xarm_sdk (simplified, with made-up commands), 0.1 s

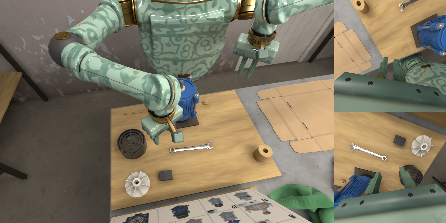R 528 -115 978, -1 0 -100, 59 -81 -1, 51. L 356 175 1063, 0 0 -100, -53 -85 0, 16. Base. Camera 800 -112 1483, -59 2 -81, 7 100 -2
right.set_servo_cartesian([528.1, -114.9, 978.4, -179.4, 0.6, 36.3])
right.set_gripper_position(391)
left.set_servo_cartesian([356.0, 175.2, 1063.2, 179.9, -0.3, -31.7])
left.set_gripper_position(124)
base.move(0.0, 0.0, 0.0)

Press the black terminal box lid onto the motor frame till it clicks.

right.set_servo_cartesian([570.9, -115.3, 932.6, -180.1, -0.1, 20.7])
right.set_gripper_position(445)
left.set_servo_cartesian([355.9, 175.1, 1063.2, 179.8, -0.3, -31.7])
base.move(-0.1, 0.0, 0.0)
